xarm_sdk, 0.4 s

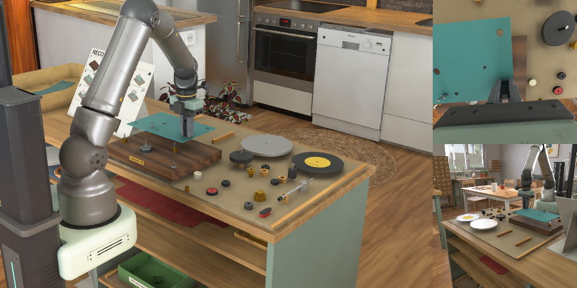R 534 124 124, 0 -1 -100, 1 -100 1, 16. Base. Camera -681 -1052 784, 70 60 -38, 66 -75 1
arm.set_servo_cartesian([534.4, 124.3, 123.6, 179.3, 0.0, 0.4])
arm.set_gripper_position(123)
base.move(0.0, 0.0, 0.0)

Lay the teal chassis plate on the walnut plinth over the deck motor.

arm.set_servo_cartesian([477.1, 122.0, 119.1, 180.1, 0.0, 0.4])
arm.set_gripper_position(56)
base.move(0.0, 0.2, 0.0)
